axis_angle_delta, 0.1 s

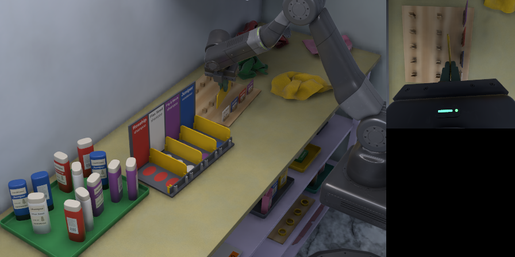R 640 -60 99, 8 -33 -94, -98 -22 0, 2. Base. Camera -291 1509 1212, 46 -68 -58, -83 -56 0

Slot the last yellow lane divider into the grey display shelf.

position: -1.5 3.4 3.3; rotation: 0.00 0.01 1.00 3.8; gripper: 0.0
base: 0.0 0.0 0.0
